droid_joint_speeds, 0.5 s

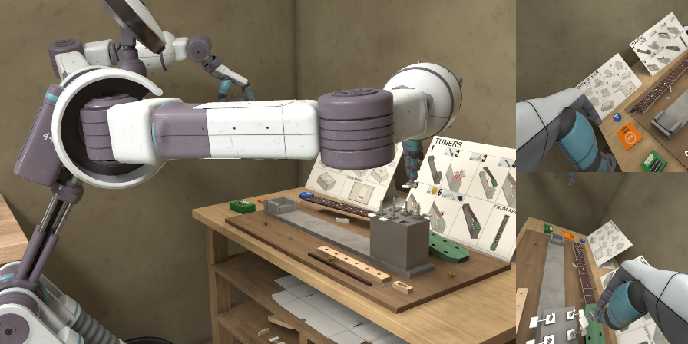R joints 122 51 -90 91 111 -57 -30, 796 -177 248, 1 5 -100, 42 91 5, 0, tips 21 48 153, 25 70 155, 9 54 85. L joints 63 109 -26 121 93 -56 26, 561 516 352, 1 0 -100, -100 0 -1, 42, tips 21 -15 153, 21 -100 155, 9 -54 93. Torso joints 421. Base. Camera -19 -1274 566, 33 92 -23, 94 -35 -4

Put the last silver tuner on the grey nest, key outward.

[0.06, 0.42, -0.12, 0.49, -0.42, 0.19, 0.75, 1.00, 0.000, 0.000, 0.000, 0.000, 0.000, 0.000, 0.000, 0.000, 0.000, -0.02, -0.01, 0.00, 0.00, -0.02, 0.00, 0.00, 0.65, 0.000, 0.000, 0.000, 0.000, 0.000, 0.000, 0.000, 0.000, 0.000, 0.006, 0.000, 0.000, 0.000]
